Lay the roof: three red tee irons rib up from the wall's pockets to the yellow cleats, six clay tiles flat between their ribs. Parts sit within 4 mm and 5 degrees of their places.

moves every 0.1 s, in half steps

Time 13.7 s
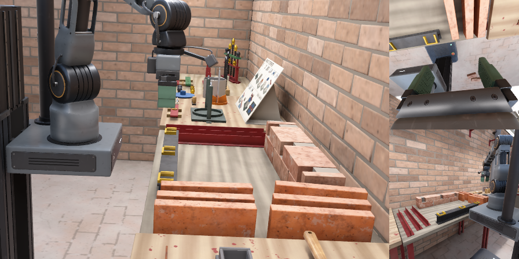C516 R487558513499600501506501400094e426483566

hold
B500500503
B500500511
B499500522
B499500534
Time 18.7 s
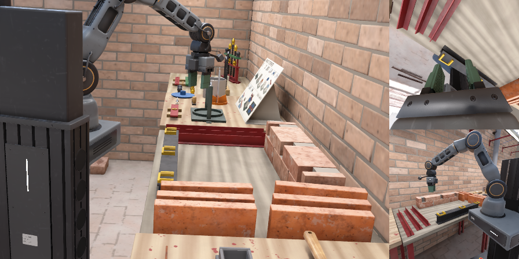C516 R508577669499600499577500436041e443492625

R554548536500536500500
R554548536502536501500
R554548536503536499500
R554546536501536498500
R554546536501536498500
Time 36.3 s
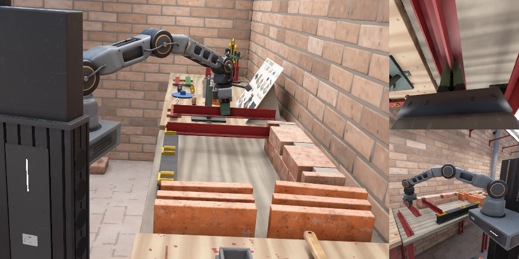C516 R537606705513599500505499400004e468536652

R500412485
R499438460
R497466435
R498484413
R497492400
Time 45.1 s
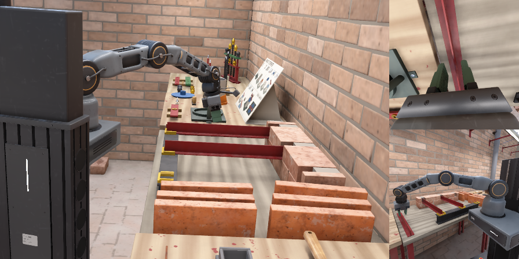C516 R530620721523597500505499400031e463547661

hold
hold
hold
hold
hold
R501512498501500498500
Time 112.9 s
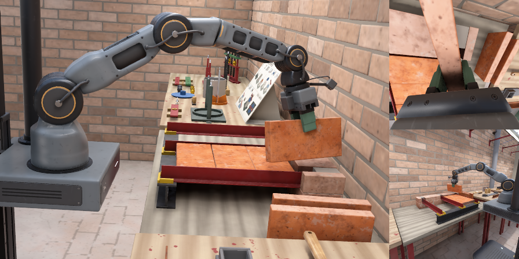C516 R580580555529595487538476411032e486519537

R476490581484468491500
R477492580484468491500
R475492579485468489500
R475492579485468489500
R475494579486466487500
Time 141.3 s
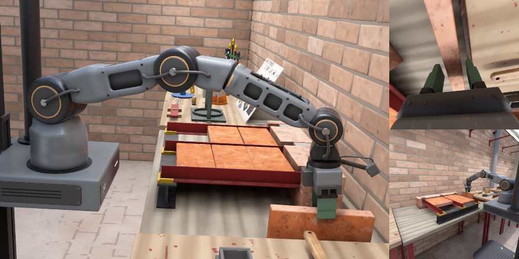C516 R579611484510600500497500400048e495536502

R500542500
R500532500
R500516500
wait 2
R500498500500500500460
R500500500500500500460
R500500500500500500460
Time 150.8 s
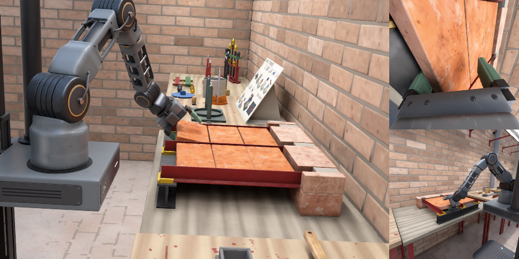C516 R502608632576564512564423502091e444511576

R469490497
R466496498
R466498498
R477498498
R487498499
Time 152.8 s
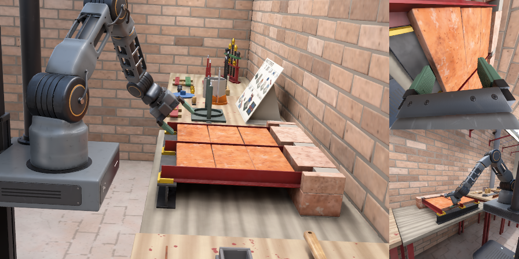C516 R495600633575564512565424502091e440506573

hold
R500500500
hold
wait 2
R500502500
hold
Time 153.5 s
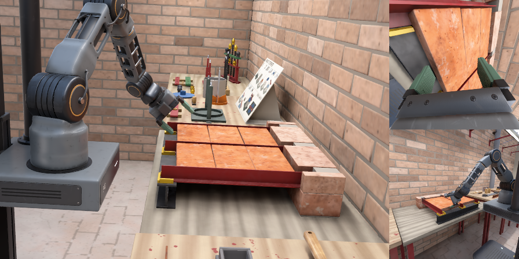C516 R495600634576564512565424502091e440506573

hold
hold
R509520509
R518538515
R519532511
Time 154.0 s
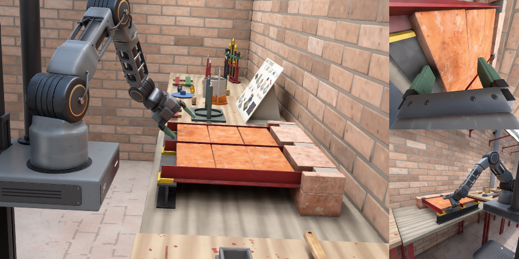C516 R497606636576564512565424502091e441510576

R516510503
R509500500
hold
hold
R504496500
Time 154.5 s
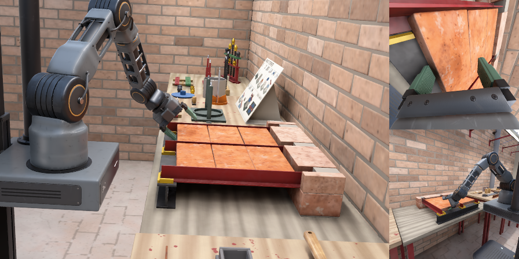C516 R498606636575565512566424502091e442511577

R492486499
R481478498
R480484500
hold
hold
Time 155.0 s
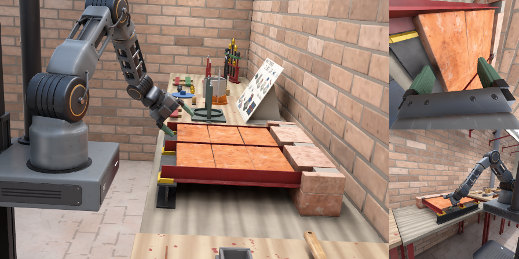C516 R495603636575564512565424502091e440508575

hold
R508510501
R517520501
R520516500
R518506499
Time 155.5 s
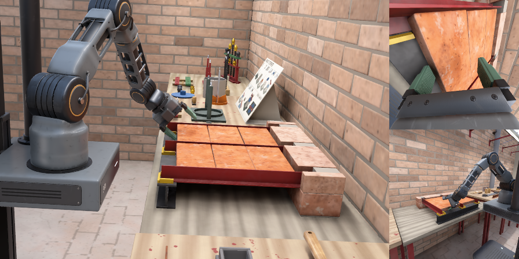C516 R498606636575565512565424502091e442511577

R513500501
hold
R506500501
R503498499
R492488499
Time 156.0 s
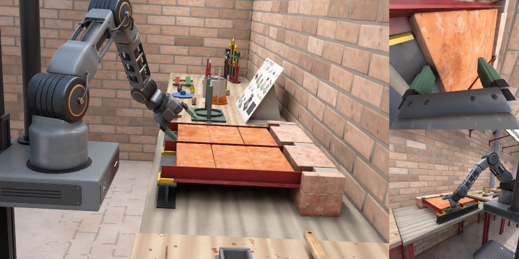C516 R498606636575565512565424502091e442511577

R481478498
R480484500
R491494500
hold
hold
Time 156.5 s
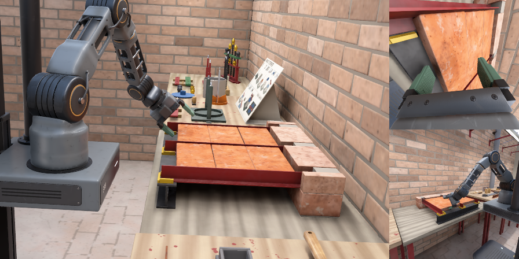C516 R496603636576564512565424502091e440509575

R496484500
R493466501
R487442499
R485426500
R483414499
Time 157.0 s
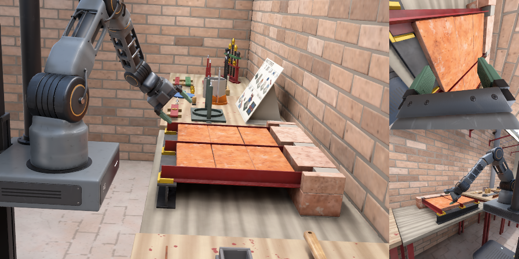C516 R492589636575564512565424502091e437503570

R483412499
R483414499
R482422501
R487442500
R494462499
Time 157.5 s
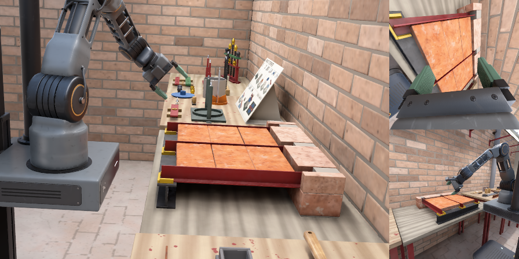C516 R488570636575565512565424502091e433494560

R498480499
hold
hold
hold
hold
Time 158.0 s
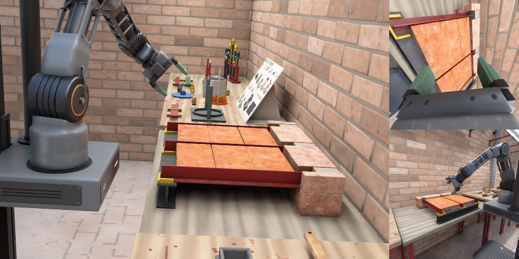C516 R488568636575565512565424502091e432493559

hold
hold
hold
hold
hold
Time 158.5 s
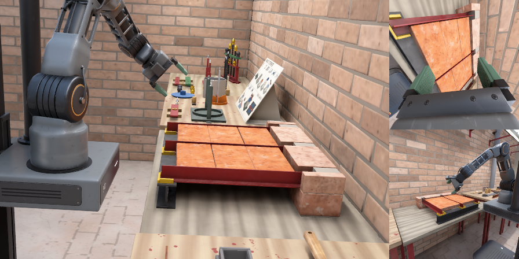C516 R488568636575565512565424502091e432493559

done
